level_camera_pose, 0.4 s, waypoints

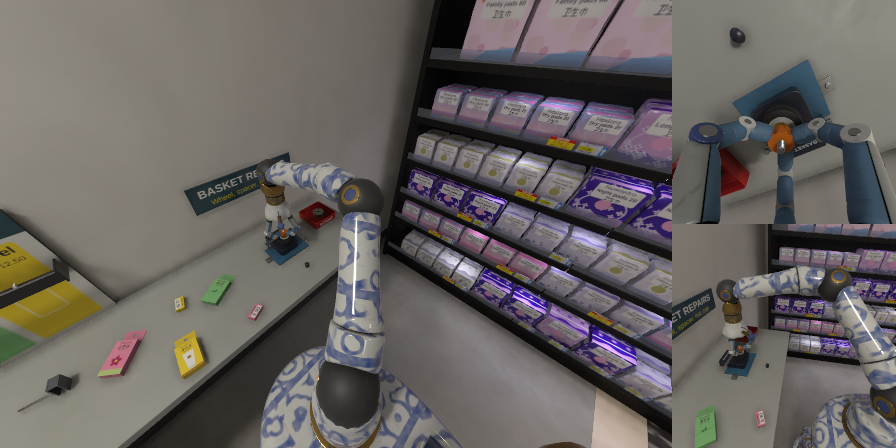R -193 569 593, 0 100 1, -97 0 23, 20, tips 0 -21 132, 15 8 132, -14 10 133. Base. Camera 651, 0 66 75, 100 0 0
R452642398500600501403500523020t500500500i500500500m500500500 B500500500

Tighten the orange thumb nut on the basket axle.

R452642398500600501460499592005t500508496i488493492m511491490
